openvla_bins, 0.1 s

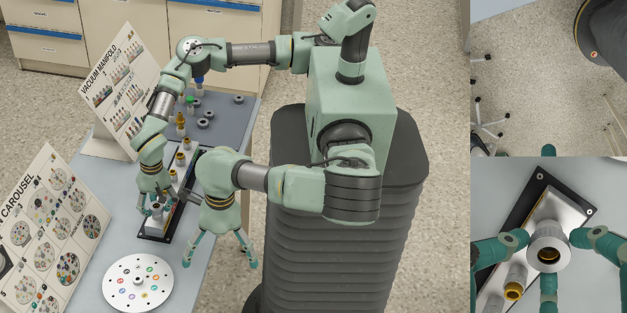R -220 138 1677, -1 73 68, -99 -11 11, 43, tips 0 -28 146, 26 15 146, -25 15 146. L -32 196 1299, -1 73 68, 0 -68 73, 142, tips 0 82 147, 71 -41 147, -71 -41 147. Base. Camera 2190, 1 -73 -68

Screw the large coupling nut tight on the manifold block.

128 128 128 128 123 123 65 128 130 128 127 127 128 129 127 128 128 128 128 128 128 128 255 128 128 128 128 128 128 128 128 128 128 128 128
